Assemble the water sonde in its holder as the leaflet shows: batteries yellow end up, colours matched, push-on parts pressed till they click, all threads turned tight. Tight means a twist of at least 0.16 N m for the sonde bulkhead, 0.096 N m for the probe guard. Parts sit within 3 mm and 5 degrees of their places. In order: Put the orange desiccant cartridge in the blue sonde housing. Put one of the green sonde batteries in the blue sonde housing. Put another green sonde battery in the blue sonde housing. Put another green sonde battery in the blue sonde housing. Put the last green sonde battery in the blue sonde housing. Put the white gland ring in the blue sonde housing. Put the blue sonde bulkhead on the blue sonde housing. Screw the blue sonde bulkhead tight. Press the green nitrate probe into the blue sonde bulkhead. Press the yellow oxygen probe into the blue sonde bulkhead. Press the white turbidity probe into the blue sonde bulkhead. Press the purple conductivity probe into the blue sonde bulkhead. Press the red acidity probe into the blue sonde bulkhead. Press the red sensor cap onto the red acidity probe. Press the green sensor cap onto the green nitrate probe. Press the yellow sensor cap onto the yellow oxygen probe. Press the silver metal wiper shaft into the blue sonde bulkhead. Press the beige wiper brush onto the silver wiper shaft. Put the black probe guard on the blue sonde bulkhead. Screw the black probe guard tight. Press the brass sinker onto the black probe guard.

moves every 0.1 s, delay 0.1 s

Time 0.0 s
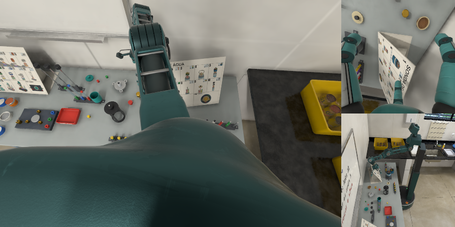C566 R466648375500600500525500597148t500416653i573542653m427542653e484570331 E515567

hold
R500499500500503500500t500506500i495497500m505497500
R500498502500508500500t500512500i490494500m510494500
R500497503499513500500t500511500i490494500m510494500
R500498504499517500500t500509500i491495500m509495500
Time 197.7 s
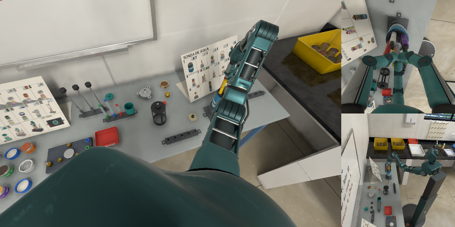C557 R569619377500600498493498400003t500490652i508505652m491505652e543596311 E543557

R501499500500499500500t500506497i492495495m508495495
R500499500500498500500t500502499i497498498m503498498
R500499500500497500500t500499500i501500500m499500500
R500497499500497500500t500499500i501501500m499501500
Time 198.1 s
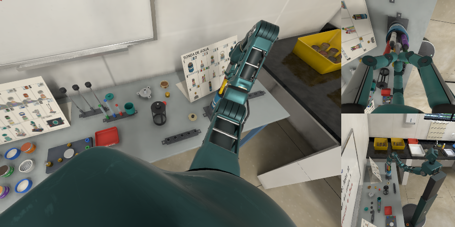C557 R569619377500600498495498400004t500490652i508505652m491505652e543596311 E543557

R499491499t500498500i502501500m499501500
R495486498500499500500t500498500i502501500m498501500
R484493493501497500500i503502500
R472505488501495500500t500498500
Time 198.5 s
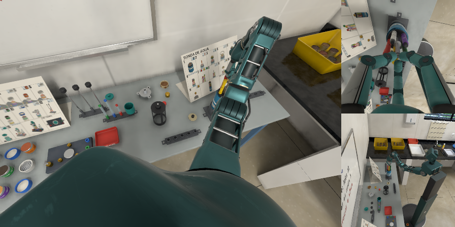C557 R569615377500600498498498400008t500488652i510506652m489506652e543595312 E543557

R462518486501493501500
R459526487501492501500
R460533490500491500500t500499500
R464537493500491500500
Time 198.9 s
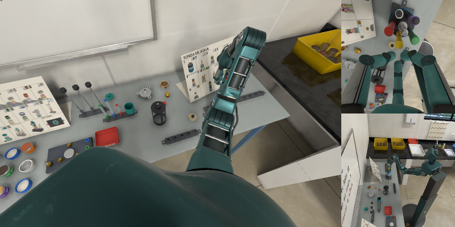C557 R555621371500600500507500400012t500486652i512507652m488507652e536607308 E543557

R468541496500492501500
R473544498500493501500
R478547500500494500500
R482549501500494500500
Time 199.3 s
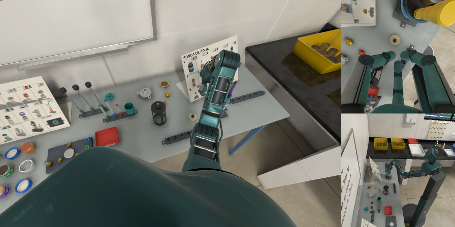C557 R541638369500600501519501402012t500485652i513507652m487507652e527619301 E543557

R487551501500495500500
R491551500500496500500
R494552498500497500500
R496550497501497500500
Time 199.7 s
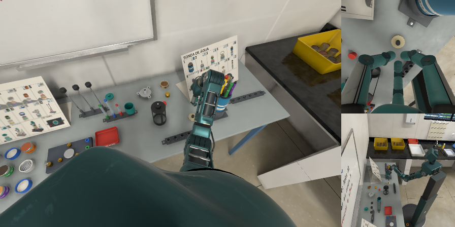C557 R535659370500600500526500404013t500485652i513507652m487507652e522627294 E543557

R497542495501498500500
R498532495
R499518497500499500500
hold
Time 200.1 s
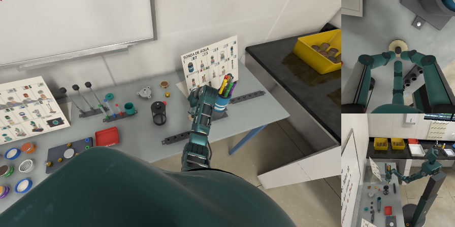C557 R533678368500600500529500404013t500485652i513507652m487507652e520632289 E543557

hold
hold
R500505499t500494500i506503500m494503500
R499510499t500493500i506504500m494504500
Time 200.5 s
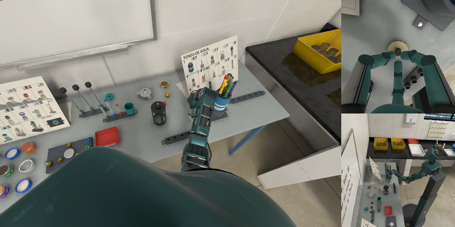C557 R533679368500600500530500405013t500485652i513507652m487507652e520632288 E543557

R499512499
R499512500501500500500
R500511500
R500509500
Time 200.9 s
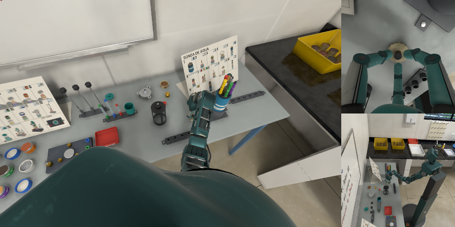C557 R533685367500600500530500405026t500478652i518511652m482511652e520633287 E543557

R500506500
hold
hold
hold
R500499500500499500500t500504500i496498500m504497500
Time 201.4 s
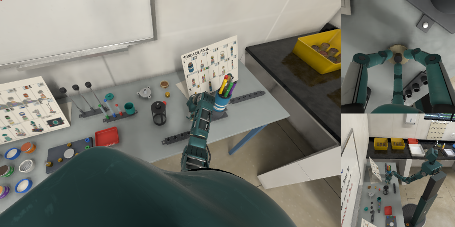C557 R533687368500600501530501405027t500478652i519511652m481511652e520633287 E543557

R500499500500498500500
R500500500500497500500t500504500i496498500m504497500
R500500499500497500500t500504500i496498500m505497500
R500500500500497500500t500504500i496498500m505497500
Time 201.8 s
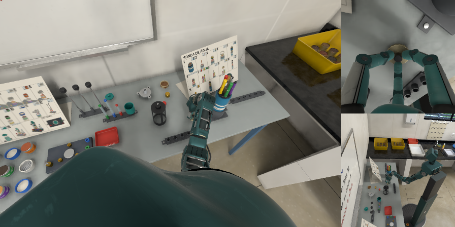C557 R533687368500600501533501406018t500482652i515509652m485508653e520633287 E543557

R500498500t500504500i496498500m505497500
R501487500500499500500t500503499i495497498m505497497
R501473500t500510495i486492492m514492491
R503459501t500517490i478487484m522487483
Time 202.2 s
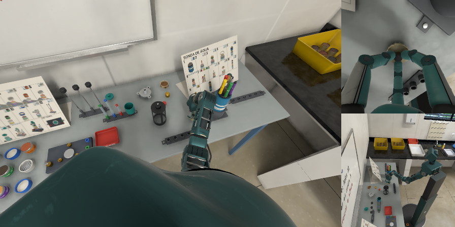C557 R533683367500600501535501406014t500484653i514508653m487507653e520633287 E543557

R505451501t500518490i476486483m524486483
R507446501m523487484
R509446501i477487484
R512447501
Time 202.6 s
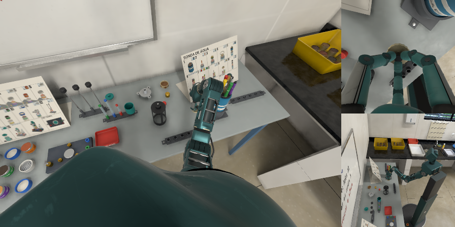C557 R535662368500600501535501406011t500486652i513507652m488507652e522630291 E543557

R514447501499501501500
R516448502
R518448502499501500500
R521449502500501500500
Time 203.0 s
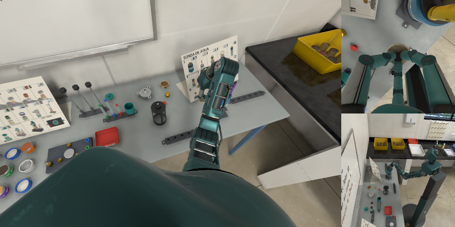C557 R541640368500600501534501406011t500486652i513507652m488507652e528621299 E543557

R523450502500502500500
R526453503
R529454505499502500500
R532457508
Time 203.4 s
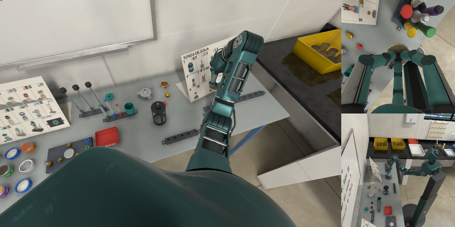C557 R551619370500600501532501405011t500486652i513507652m488507652e536608308 E543557

R533460509500502500500
R530467509
R524476508
R514487505
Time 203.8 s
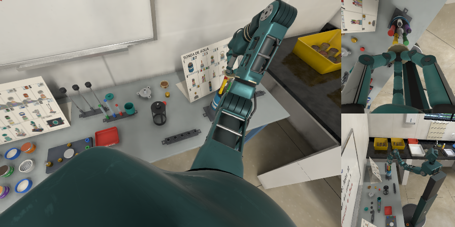C557 R564603373499600500530500405011t500486652i513507652m488507652e545591313 E543557

hold
hold
hold
hold
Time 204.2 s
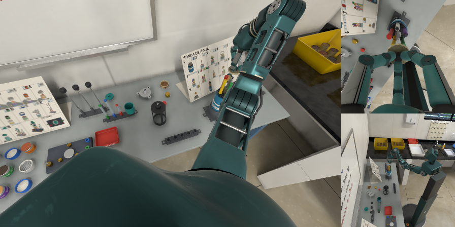C557 R567601374499600500530500405011t500486652i513507652m488507652e548586313 E543557

R502507502
R503513504500501499500
R504516505
R504516505
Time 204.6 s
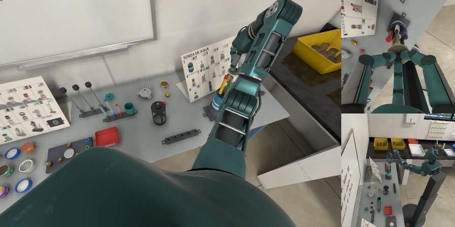C557 R568605375500600500529500404011t500486652i513507652m488507652e547587313 E543557

R504515504
R503514503
R501514502
R500513500
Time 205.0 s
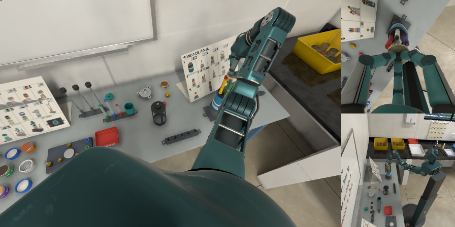C557 R569611377500600500529500404011t500486652i513507652m488507652e547590312 E543557

R500511500
R500509500
R500506500
hold
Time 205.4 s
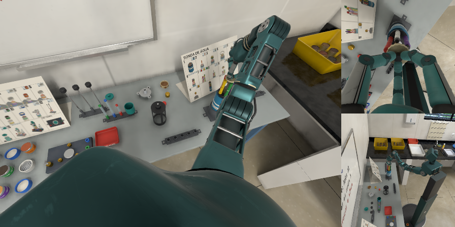C557 R569615377501600501529500404011t500486652i513507652m488507652e546593311 E543557

Rt500517490m522488485
hold
R500503500
R500507500
R500511500
R500512500
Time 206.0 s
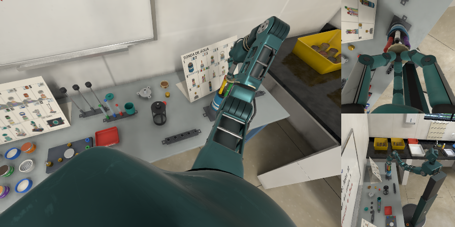C557 R569616377501600501529501404011t500486651i513507652m488507652e547593312 E543557

hold
R500505501
R500500500
R500499501
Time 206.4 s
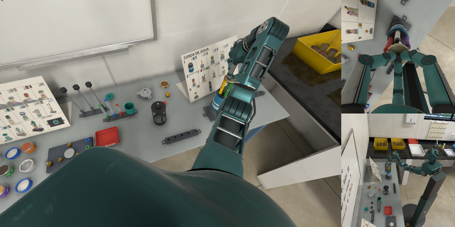C557 R569616377501600501529501404011t500486651i513507651m488507652e546593311 E543557

R500498500
hold
R500498500
hold
hold
